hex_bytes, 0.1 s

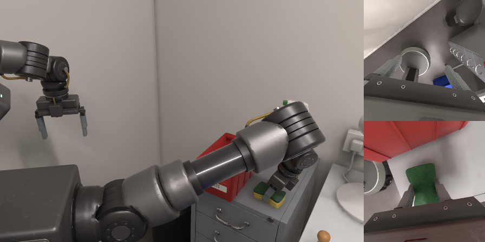R 303 655 754, -25 94 23, 67 0 74, 49. L -368 429 775, 0 100 0, 99 0 15, 110. Camera 1417, 0 45 89, 100 0 0

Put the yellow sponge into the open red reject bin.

86B8097298187CA7CD919800800800800800800000
